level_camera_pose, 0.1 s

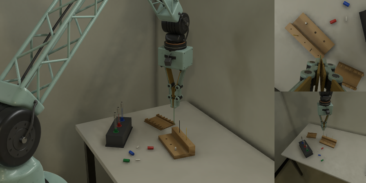R 138 726 1635, 0 100 1, -82 0 58, 0. Base. Camera 895, -1 38 92, 100 3 0
R535681659500600501418500558000 B500500500

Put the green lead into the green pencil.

R523675658500600499417500555000
